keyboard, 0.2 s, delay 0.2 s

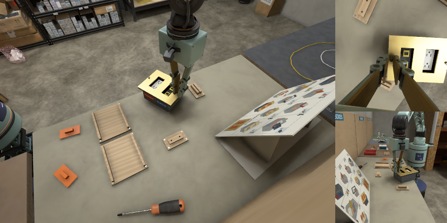R 39 473 439, 0 100 0, -76 0 65, 13. Base. Camera 570, -1 82 57, 100 1 0

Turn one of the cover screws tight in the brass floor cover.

> f1 x13
